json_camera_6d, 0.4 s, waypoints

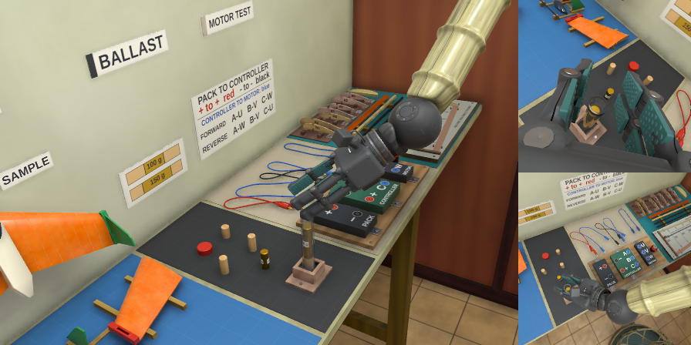R 83 47 866, -78 56 29, -3 -49 87, 39. Camera 1518, -8 -87 -49
{"arm": {"position": [0.083, 0.047, 0.866], "rotation": [-0.631, -0.668, -0.395, -0.030, -0.488, 0.873], "gripper": 0.039}}

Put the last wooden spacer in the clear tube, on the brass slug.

{"arm": {"position": [0.083, 0.045, 0.866], "rotation": [-0.631, -0.668, -0.395, -0.030, -0.488, 0.873], "gripper": 0.039}}
